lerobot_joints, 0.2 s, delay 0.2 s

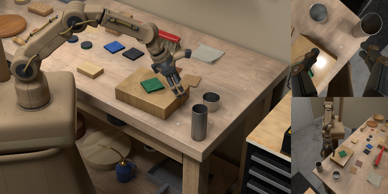R joints 5 40 74 -11 45 75, 534 -40 1038, 44 -3 -90, -5 -100 1, 76, tips 0 -46 122, 10 45 123, -10 44 123. Torso joints 507. Camera 320 -1280 1986, 6 78 -62, 99 -10 -3
{"j1.pos": 5.1, "j2.pos": 40.4, "j3.pos": 74.4, "j4.pos": -11.0, "j5.pos": 45.1, "j6.pos": 75.3, "grip.pos": 72, "thumb_x.pos": 0.0, "thumb_y.pos": -45.7, "thumb_z.pos": 122.4, "index_x.pos": 9.7, "index_y.pos": 44.6, "index_z.pos": 122.8, "middle_x.pos": -9.7, "middle_y.pos": 44.4, "middle_z.pos": 122.9, "t1.pos": 507.5}

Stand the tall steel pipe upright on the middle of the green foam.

{"j1.pos": 11.3, "j2.pos": 50.9, "j3.pos": 54.1, "j4.pos": -14.3, "j5.pos": 52.6, "j6.pos": 76.0, "grip.pos": 72, "thumb_x.pos": 0.0, "thumb_y.pos": -45.2, "thumb_z.pos": 122.3, "index_x.pos": 9.7, "index_y.pos": 44.9, "index_z.pos": 122.7, "middle_x.pos": -9.7, "middle_y.pos": 44.3, "middle_z.pos": 122.9, "t1.pos": 507.5}
